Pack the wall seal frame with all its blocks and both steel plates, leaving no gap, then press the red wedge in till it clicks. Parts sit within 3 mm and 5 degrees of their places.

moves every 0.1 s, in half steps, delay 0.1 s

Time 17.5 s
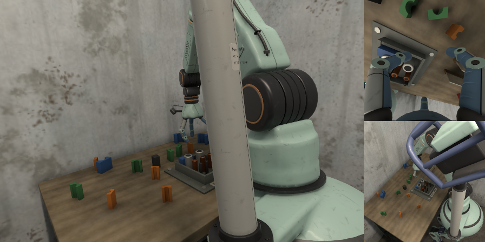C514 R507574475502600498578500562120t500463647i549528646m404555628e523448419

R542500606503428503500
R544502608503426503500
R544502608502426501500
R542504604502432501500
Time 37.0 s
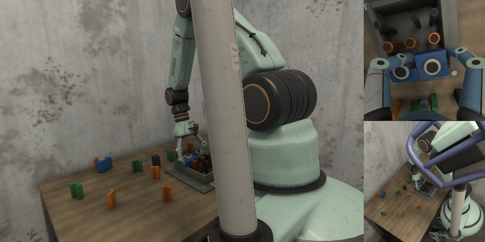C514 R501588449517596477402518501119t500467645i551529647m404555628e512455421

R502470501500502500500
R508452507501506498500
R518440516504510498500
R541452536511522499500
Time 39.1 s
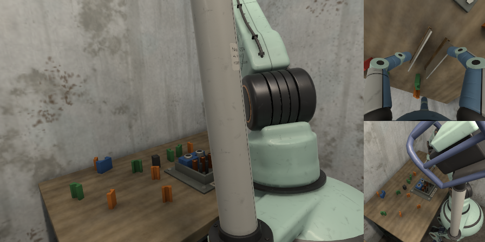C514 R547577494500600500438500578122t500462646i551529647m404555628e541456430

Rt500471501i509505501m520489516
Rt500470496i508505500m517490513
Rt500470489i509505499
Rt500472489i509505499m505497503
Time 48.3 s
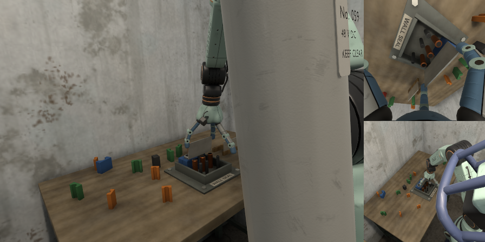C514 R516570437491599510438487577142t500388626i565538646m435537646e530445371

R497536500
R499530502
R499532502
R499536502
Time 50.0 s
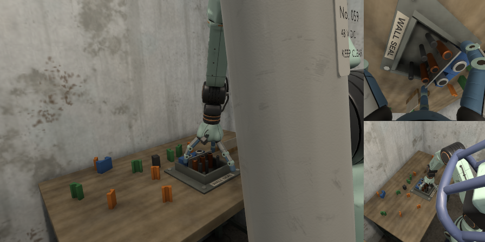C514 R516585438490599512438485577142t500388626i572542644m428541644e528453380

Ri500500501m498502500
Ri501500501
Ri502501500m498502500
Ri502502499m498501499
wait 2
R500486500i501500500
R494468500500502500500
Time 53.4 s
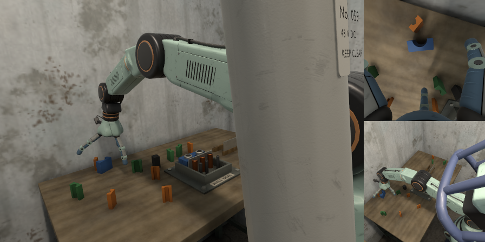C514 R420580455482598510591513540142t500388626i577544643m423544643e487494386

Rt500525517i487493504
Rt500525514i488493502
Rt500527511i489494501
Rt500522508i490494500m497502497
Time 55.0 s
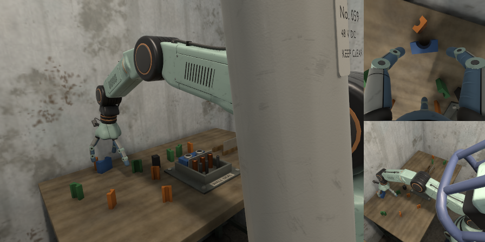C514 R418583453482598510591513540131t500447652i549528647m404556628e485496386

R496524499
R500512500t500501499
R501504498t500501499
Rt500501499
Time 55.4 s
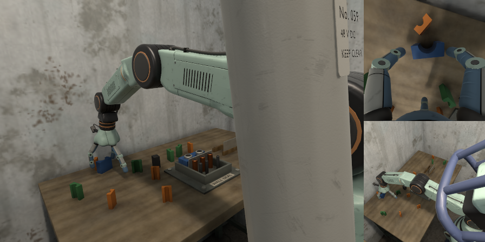C514 R416588453482598510591513540130t500448652i549528647m404556628e484500386

Rt500503500
Rt500494498i492495500
Rt500503500
Rt500508500i491495500
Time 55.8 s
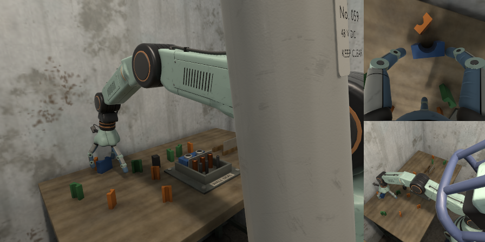C514 R416589452482598510591513540128t500447650i546526647m404556628e484499386

Rt500511500
hold
Rt500504499
Rt500503499
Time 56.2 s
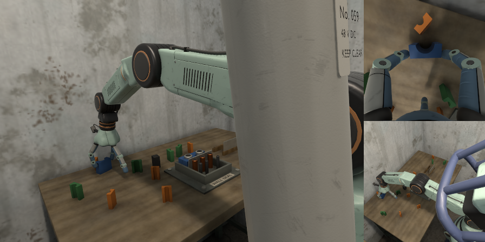C514 R416589452482598510591513540117t500458650i540523647m404556628e484499386

Rt500503499
Rt500503499
Rt500504499
Rt500504499
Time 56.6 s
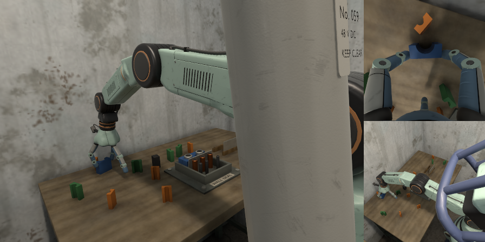C514 R416589452482598510591513540115t500461649i539523647m404556628e484499386

Ri499499499
Rt500504499i498498499
Rt500494499i498497499
Rt500499499i497496499
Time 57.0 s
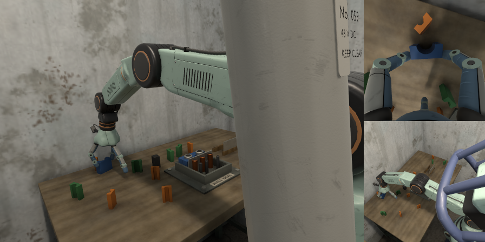C514 R416589452482598510591513540114t500463648i540524646m404556628e484499386

Ri497495500
Rt500501499i497496500
Ri498497501
Ri498498501
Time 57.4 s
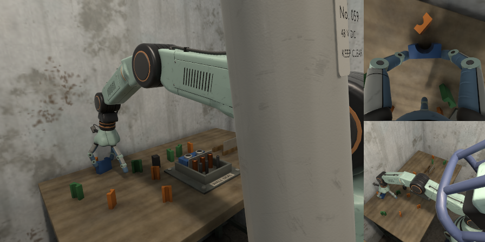C514 R416589452482598510591513540114t500459648i538521646m404556628e484499386

Ri499500501
Ri500502501
Ri501503500
hold
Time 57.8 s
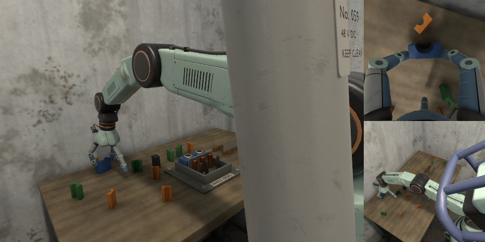C514 R416588452482598510591513540115t500459647i538522648m404556628e484499386

Ri501500499
Rt500500499i500499499
hold
Rt500497499
Rt500510499
Rt500510499
Rt500511499
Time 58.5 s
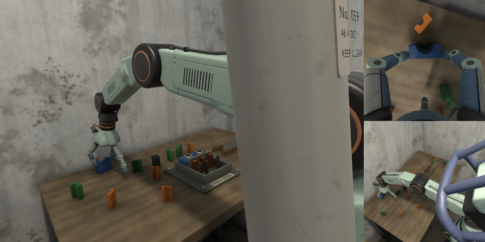C514 R416589452482598510591513540115t500460646i539523647m404556628e484499386

Rt500512498i499497500
Rt500512497i496495500
Rt500511497i494492499
Rt500508497i494491499
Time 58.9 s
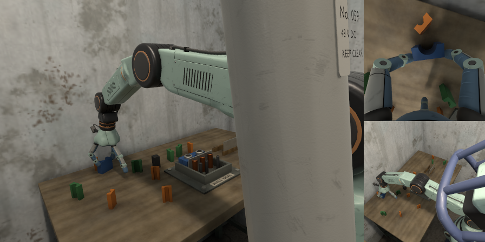C514 R416588452482598510591513540112t500470646i543526647m404556628e484499386

Rt500505498i495490500
R499500502498500499500t500503498i495489499
hold
hold
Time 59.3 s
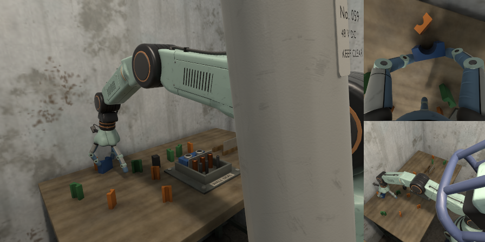C514 R416588453482598510591513540112t500471645i546525647m404556628e484500386

hold
R501484498
R500464500
R500438500
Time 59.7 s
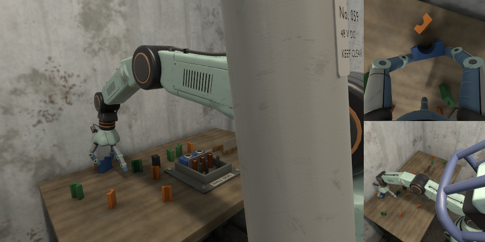C514 R416587453482598510591512540113t500469645i546523647m404556628e484500386

R503418500
R518416497500504500500
R541432496500508500500
R573456495500512500500
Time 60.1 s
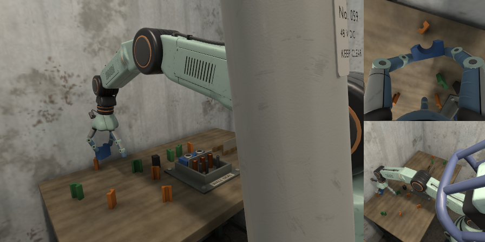C514 R418572452482598510591512539113t500469645i546523647m404556628e486490384

R602480493498516499500
R616492492500518497500
R620496491500518497500
R621498489498518499500
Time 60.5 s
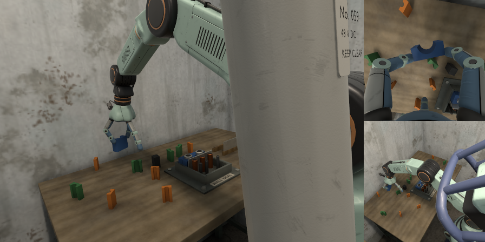C514 R438566452484598512595512528113t500469645i546523647m404556628e497470381

R623500491498520499500
R623500491498520499500
R623500491500520497500
R620498491500520497500
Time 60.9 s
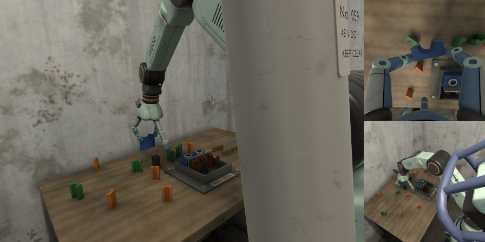C514 R465566450486598514598512514113t500469645i546523647m404556628e510457377

R620498491498518499500
R620500491498518499500
R619502492500518497500
R607506493500514497500
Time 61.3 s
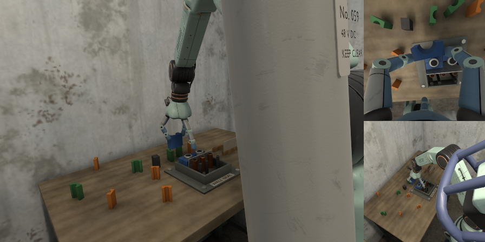C514 R492566448488598516599512500113t500469645i546523647m404556628e521450374

R590508491500508500500
R565508496500504500500
R538508499
R517506499
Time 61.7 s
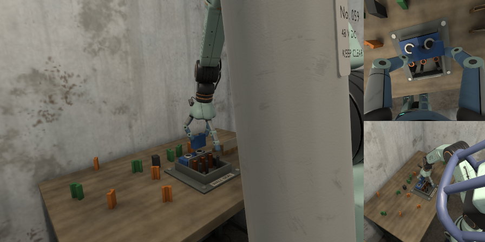C514 R511567447489598517599512493113t500469645i546523647m404556628e529447373

R504502498500500497500
R500498500
hold
hold
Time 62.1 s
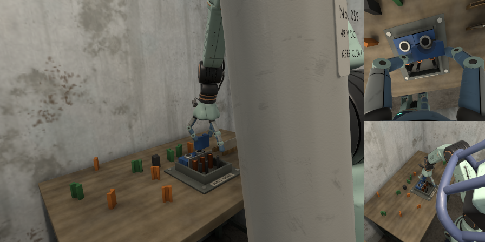C514 R514568447490598516599511493113t500469645i546523647m404556628e529447374

hold
R500516497502500501500
R498530496502502501500
R500532497
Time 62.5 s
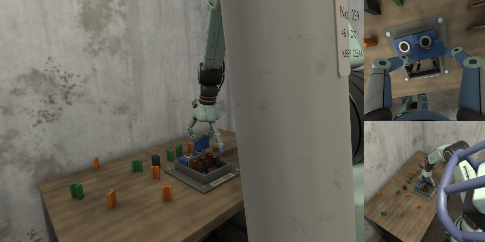C514 R514570446490598517599511493113t500469645i546523647m404556628e529447374

R500528500
R498526499
R498524499
R498524499
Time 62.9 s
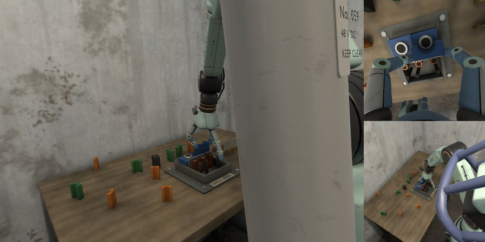C514 R514576446490598517599511492113t500469645i546523647m404556628e528450377

R499522502
R499522502
R499522502
R500514500
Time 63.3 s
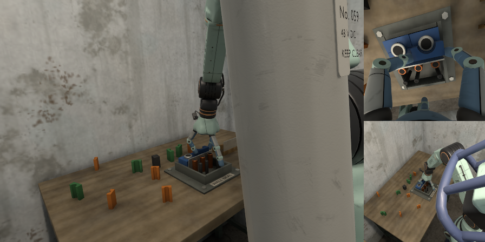C514 R513581447490598517599511492113t500469645i546523647m404556628e528453380

hold
hold
Rt500495500i506504500
Rt500492500i509505500
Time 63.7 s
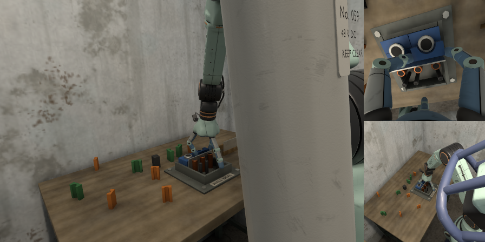C514 R513583447490598517599511492113t500469645i546523647m404556628e528454381

Rt500492500
Rt500495501i505504500
Rt500501501i499502500
Rt500503501i497501500
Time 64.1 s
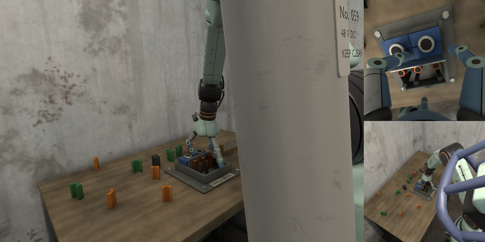C514 R513582447490598517599511492125t500461645i554529647m404556628e528454381

Rt500504500i496500500
Rt500503499
Rt500503499
Rt500502499
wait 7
R499486502t500496502
R493470499500496500500
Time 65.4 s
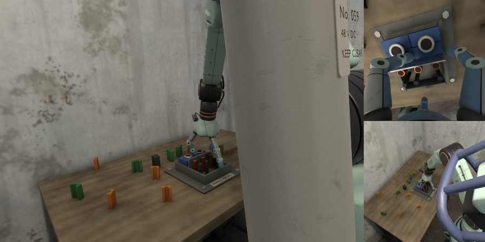C514 R513582447490598517599511492119t500467644i551529647m404556628e528454381

R474460493500484497500t500496502
R451460486501468493500
R421474478501450490500
R398490471501436487500
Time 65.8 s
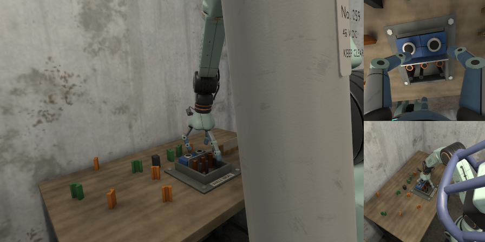C514 R508575445490598516599509505122t500463647i551529647m404556628e526450376

R386498469501428487500
R383500469499426489500
R382500468498426487500
R382500468496426489500
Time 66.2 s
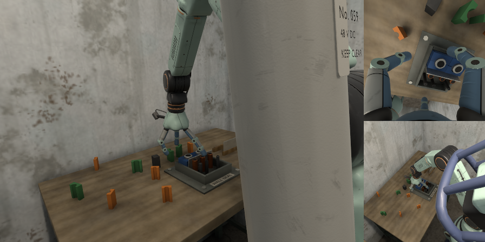C514 R484573438493599512584499554122t500462647i551529647m404556628e515451373

R385502468497426492500
R385502468498426493500
R382500468498424493500
R382500468495424493500
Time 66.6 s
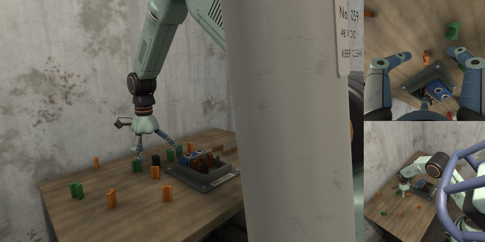C514 R458574430496600508542495591122t500462647i551529647m404556628e503457372

R382502468494426495500
R383502469495426496500
R386502469495428496500
R389506469495436496500
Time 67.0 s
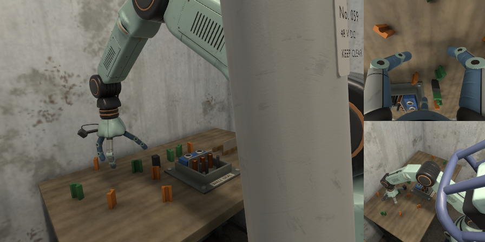C514 R432574423499600503485497599122t500462647i551529647m404556628e489467371

R402516472496454499500
R421524478497470500500
R445524487499486502500
R467518492
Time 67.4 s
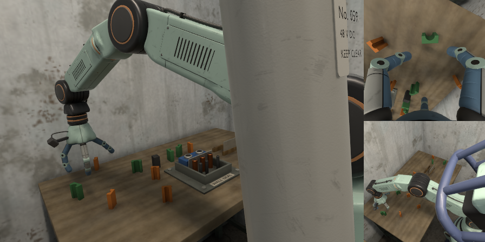C514 R411577416501600500450501587122t500462647i551529647m404556628e477482370

R486508495
hold
hold
hold
